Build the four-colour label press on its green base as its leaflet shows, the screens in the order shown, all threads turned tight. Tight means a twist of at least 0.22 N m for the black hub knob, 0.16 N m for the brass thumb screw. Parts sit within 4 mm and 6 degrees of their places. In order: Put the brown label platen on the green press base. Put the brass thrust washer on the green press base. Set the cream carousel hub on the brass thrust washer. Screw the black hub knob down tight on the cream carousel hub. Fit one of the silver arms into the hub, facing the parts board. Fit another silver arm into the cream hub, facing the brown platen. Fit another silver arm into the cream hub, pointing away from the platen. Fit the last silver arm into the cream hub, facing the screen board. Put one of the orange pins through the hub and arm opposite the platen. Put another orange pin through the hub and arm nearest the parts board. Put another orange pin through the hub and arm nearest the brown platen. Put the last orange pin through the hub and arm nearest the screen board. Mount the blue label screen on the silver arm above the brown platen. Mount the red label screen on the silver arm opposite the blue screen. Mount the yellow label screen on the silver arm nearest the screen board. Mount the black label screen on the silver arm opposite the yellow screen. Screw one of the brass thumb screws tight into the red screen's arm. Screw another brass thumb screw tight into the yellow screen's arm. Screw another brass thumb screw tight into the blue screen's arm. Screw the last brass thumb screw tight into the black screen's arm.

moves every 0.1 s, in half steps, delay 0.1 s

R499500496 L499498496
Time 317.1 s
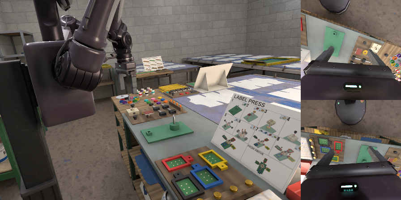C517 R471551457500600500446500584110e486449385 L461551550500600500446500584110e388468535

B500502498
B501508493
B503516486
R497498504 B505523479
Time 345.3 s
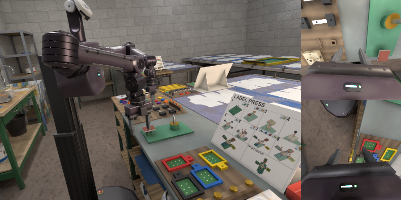C517 R482594440500600500582500557070e436500387 L492605577500600500514500401050e448511635

L421522592500510502500
L421524592500510502500
L421526590502510500500
L424530589502510500500
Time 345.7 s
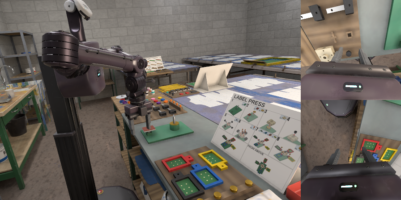C517 R482593440500600500582500557070e437500387 L474611598500600500506500400050e419516644

L424534587500510500500
L426536585500510500500
L431536577502510500500
L447530562502508500500e433502487
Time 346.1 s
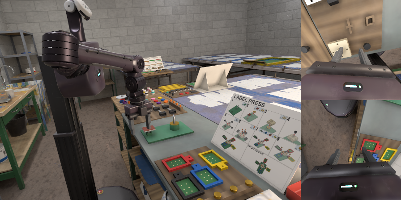C517 R482593440500600500582500557070e437500388 L458618617500600500498500400050e394518642

L464520542e459504488
L481512522500502500500e478502495
hold
L498498500
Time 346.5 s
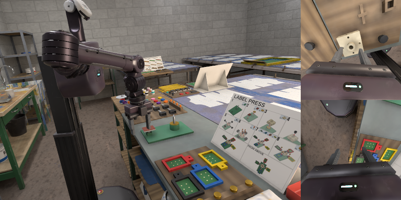C517 R482593440500600500582500557070e437500388 L451623625500600500495500400050e388519640

hold
hold
hold
hold
L499500496
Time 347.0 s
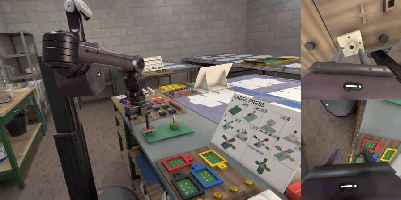C517 R482593440500600500582500557070e437500388 L451623625500600500495500400050e388519640

hold
hold
hold
L498512500
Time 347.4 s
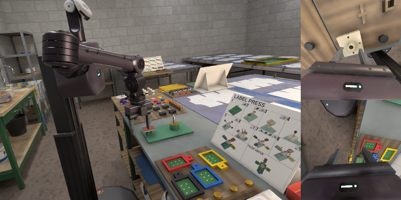C517 R482593440500600500582500557070e437500388 L451623624500600500495500400050e388519640

L496528497
L496534497
L498534500e531492508
L498526500e529488508
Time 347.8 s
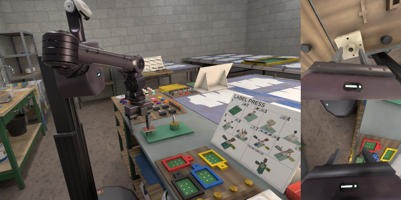C517 R482593440500600500582500557070e437500388 L451630624500600500495500400050e393518642

L498518500e519492507
L498508498e509496505
hold
hold
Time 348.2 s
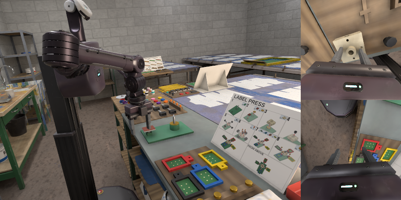C517 R482594440500600500582500557070e437500388 L451633624500600500495500400050e396517643

L498498500500500498471
hold
L498500500500500500500
hold
